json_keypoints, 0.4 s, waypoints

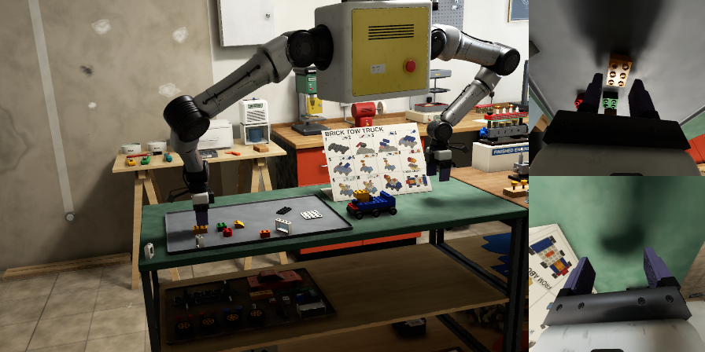R 140 -400 922, 0 0 -100, -98 19 0, 77. L 299 493 871, 0 0 -100, 98 -22 0, 43. Camera -1247 892 1436, 89 -37 -26, -40 -92 -6
{"right": {"points": [140.2, -400.3, 1042.4, 187.8, -409.3, 922.4, 92.6, -391.3, 922.3]}, "left": {"points": [298.5, 493.1, 990.7, 329.4, 485.7, 870.8, 268.1, 499.6, 870.6]}}

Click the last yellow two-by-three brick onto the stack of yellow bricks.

{"right": {"points": [140.2, -400.2, 1042.3, 187.8, -409.2, 922.3, 92.6, -391.2, 922.3]}, "left": {"points": [299.1, 491.8, 958.6, 329.4, 485.5, 838.5, 268.0, 498.9, 838.7]}}
